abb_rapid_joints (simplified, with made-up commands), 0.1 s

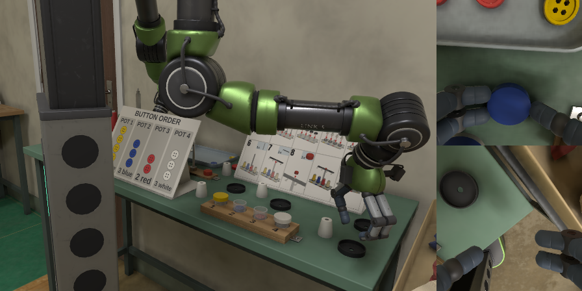R joints 39 -9 99 34 -107 66, 341 -364 95, -1 -5 -100, -17 -98 5, 49, tips 0 -34 130, 12 33 132, -12 33 132. L joints 60 27 35 -20 -94 -30, 271 617 1, 4 2 -100, -90 -42 -4, 35, tips 0 27 128, 12 -25 130, -12 -25 130. Torso joints 845. Base. Camera -186 -779 429, 45 85 -27, 89 -46 3
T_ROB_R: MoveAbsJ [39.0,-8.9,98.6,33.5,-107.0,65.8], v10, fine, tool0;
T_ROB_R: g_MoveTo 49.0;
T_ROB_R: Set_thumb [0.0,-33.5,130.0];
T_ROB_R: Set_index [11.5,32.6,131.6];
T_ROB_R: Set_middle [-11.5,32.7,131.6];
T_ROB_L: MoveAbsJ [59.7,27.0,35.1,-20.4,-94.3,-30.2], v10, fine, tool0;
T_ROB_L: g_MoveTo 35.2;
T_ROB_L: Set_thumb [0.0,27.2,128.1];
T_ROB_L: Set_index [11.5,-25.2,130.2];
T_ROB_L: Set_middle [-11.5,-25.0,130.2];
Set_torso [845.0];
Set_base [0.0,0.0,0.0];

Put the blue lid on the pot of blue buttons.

T_ROB_R: MoveAbsJ [39.1,-8.9,98.7,33.5,-107.1,65.8], v10, fine, tool0;
T_ROB_R: g_MoveTo 49.7;
T_ROB_R: Set_thumb [0.0,-34.0,130.1];
T_ROB_R: Set_index [11.5,32.8,131.7];
T_ROB_R: Set_middle [-11.5,32.9,131.6];
T_ROB_L: MoveAbsJ [59.7,25.4,38.8,-20.3,-96.0,-31.0], v150, fine, tool0;
T_ROB_L: g_MoveTo 19.6;
T_ROB_L: Set_thumb [0.0,22.8,126.9];
T_ROB_L: Set_index [11.5,-22.4,129.0];
T_ROB_L: Set_middle [-11.5,-21.6,129.0];
Set_base [0.1,0.1,0.0];
